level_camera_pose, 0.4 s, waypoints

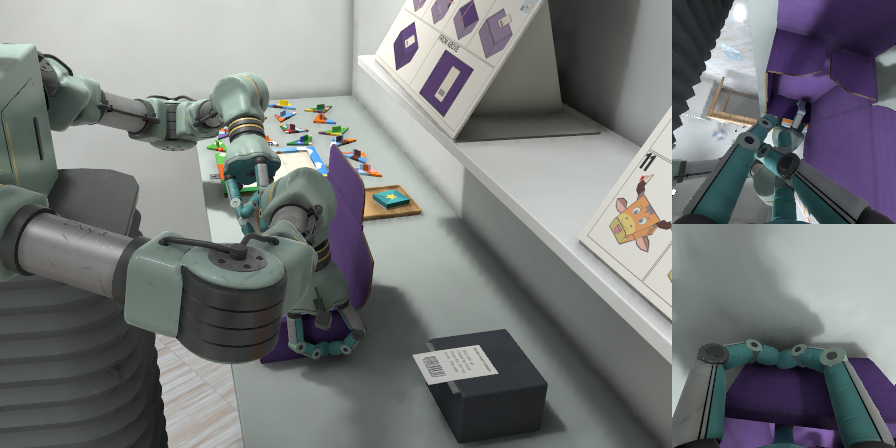R -11 618 837, 14 99 1, -93 13 35, 8, tips 0 -14 130, 0 -2 131, -17 10 131. L -116 505 1019, 18 65 -74, 58 54 61, 29, tips 0 -33 130, 13 -12 155, -15 -8 155. Base. Camera 1386, 0 44 90, 100 -1 0
R497654459514599501407513535008t500500500i500500500m500500500 L471626505518565426558554561029t500500500i500500500m500500500 B500500500

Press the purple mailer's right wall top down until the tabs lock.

R497654459514599501407513535005t500504498i491499492m509496494 L471623488525571434597487522030i500500501m500500501
